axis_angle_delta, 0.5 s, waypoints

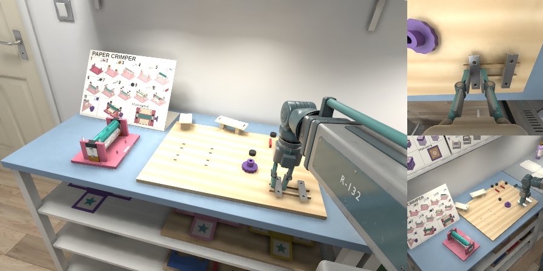R 158 -484 39, 0 0 -100, -100 0 0, 19. Base. Camera 279 109 529, 17 -84 -52, -97 -23 5

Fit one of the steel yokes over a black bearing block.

position: 3.0 0.2 5.0; gripper: 0.0
base: 0.0 0.0 0.0
